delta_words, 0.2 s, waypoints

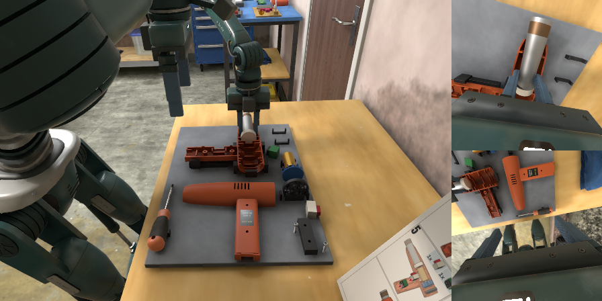R -85 208 476, 0 100 0, 1 0 -100, 110. L 47 437 729, 0 100 0, 100 0 -1, 31. Base. Camera 497, -2 57 82, 100 4 0

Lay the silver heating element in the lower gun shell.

R right 0 L down 5 tipaway 0 close 6 B500500500
